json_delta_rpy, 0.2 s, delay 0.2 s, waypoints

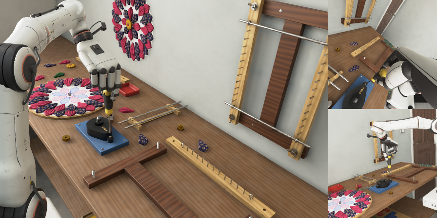R 462 226 1033, 2 -4 -100, 13 -99 4, 12, tips 24 43 176, 22 89 178, 9 64 89, -14 62 79, -31 59 72. Base. Camera -7 -596 1524, 58 64 -50, 76 -64 5

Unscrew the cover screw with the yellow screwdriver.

{"arm": {"position": {"x": -0.6, "y": 0.2, "z": -7.7}, "rotation": {"roll": 0.4, "pitch": -0.2, "yaw": 6.4}, "grip": 0.00, "thumb": {"thumb_x": 2.2, "thumb_y": 35.3, "thumb_z": -13.1}, "index": {"index_x": 6.6, "index_y": -36.0, "index_z": -15.0}, "middle": {"middle_x": 0.3, "middle_y": -0.4, "middle_z": 0.4}, "ring": {"ring_x": -0.3, "ring_y": -0.2, "ring_z": 0.4}, "little": {"little_x": 1.1, "little_y": -0.7, "little_z": 0.7}}, "base": {"forward": 0.2, "left": -0.8, "turn_left": 0.0}}
